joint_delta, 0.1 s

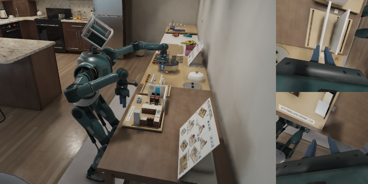R joints 109 81 -91 119 -78 104 3, 351 -358 188, 0 1 -100, 61 -79 -1, 39. L joints 105 53 -97 76 -69 91 113, 528 316 183, 0 -25 -97, -100 1 0, 16. Torso joints 372. Base. Camera 673 -1444 855, -18 87 -46, 98 21 1

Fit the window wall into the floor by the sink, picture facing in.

L498500492503501491500500
